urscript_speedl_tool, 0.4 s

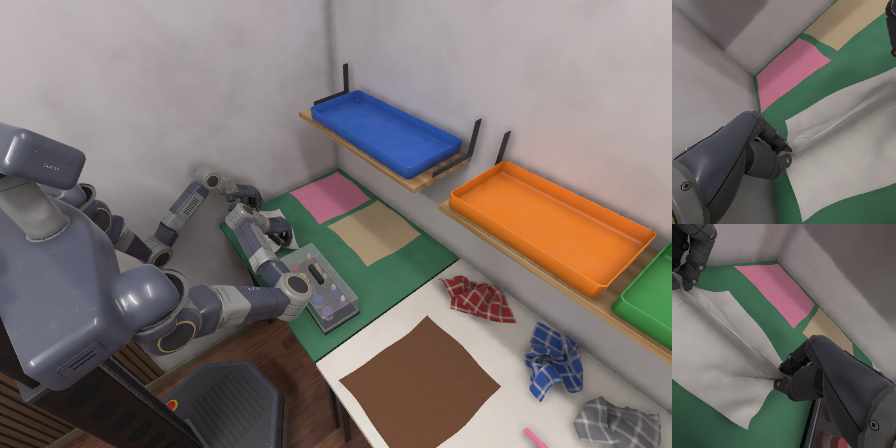R -249 869 825, 2 100 2, 69 -3 73, 0, tips 15 38 125, 20 52 126, 5 51 126, -13 47 122, -28 49 109. L -370 868 993, 2 100 1, -80 3 -59, 0, tips 12 -40 123, 17 -54 126, 4 -53 125, -12 -47 122, -27 -49 109. Base. Camera 915, -4 69 72, 100 6 0

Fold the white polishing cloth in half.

speedl(in_tool([-0.004, 0.014, -0.052, -0.04, 0.01, 0.02]), a=5) # right
rq_move(254) # right
set_thumb([0.000, 0.000, 0.000]) # right
set_index([0.000, 0.000, 0.000]) # right
set_middle([0.000, 0.000, 0.000]) # right
set_ring([0.000, 0.000, 0.000]) # right
set_little([0.000, 0.000, 0.000]) # right
speedl(in_tool([0.000, -0.014, -0.054, 0.03, -0.01, 0.00]), a=5) # left
rq_move(255) # left
set_thumb([0.000, 0.000, 0.000]) # left
set_index([0.000, 0.000, 0.000]) # left
set_middle([0.000, 0.000, 0.000]) # left
set_ring([0.000, 0.000, 0.000]) # left
set_little([0.000, 0.000, 0.000]) # left
set_base([0.000, 0.000, 0.000])
